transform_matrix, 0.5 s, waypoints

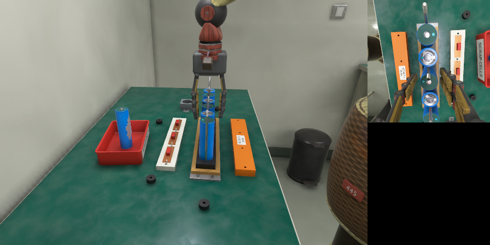R 501 -282 132, -1 0 -100, 94 -34 -1, 61. Base. Camera 725 379 444, -19 -87 -45, -98 22 -1
matrix: 0.336 0.942 -0.010 0.501 0.942 -0.336 0.002 -0.282 -0.001 -0.010 -1.000 0.132; gripper: 0.061
base: 0.000 0.000 0.000

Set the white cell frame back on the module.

matrix: 0.335 0.942 -0.010 0.502 0.942 -0.335 0.002 -0.281 -0.001 -0.010 -1.000 0.176; gripper: 0.060
